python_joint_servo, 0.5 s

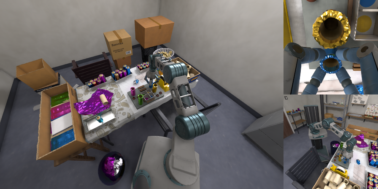R joints -3 -32 55 60 0 64 -58, 643 301 79, 0 0 -100, -6 100 0, 33, tips 0 -26 156, 26 0 157, 0 26 157, -26 0 157. Torso joints 542. Base. Head 19 54. Camera 9 186 765, 56 19 -81, 32 -95 0
arm.servo_j([-0.058, -0.551, 0.967, 1.055, 0.001, 1.124, -1.021])
arm.gripper.move(0.033)
arm.move_thumb(0.000, -0.026, 0.156)
arm.move_index(0.026, 0.000, 0.157)
arm.move_middle(0.000, 0.026, 0.157)
arm.move_ring(-0.026, 0.000, 0.157)
torso.move(0.542)
base.move(0.000, 0.000, 0.000)
head.move(0.323, 0.945)

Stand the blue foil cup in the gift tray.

arm.servo_j([-0.034, -0.584, 0.896, 1.013, 0.002, 1.237, -1.013])
arm.gripper.move(0.018)
arm.move_thumb(0.000, -0.013, 0.151)
arm.move_index(0.005, 0.000, 0.147)
arm.move_middle(0.000, 0.005, 0.146)
arm.move_ring(-0.005, 0.000, 0.147)
torso.move(0.543)
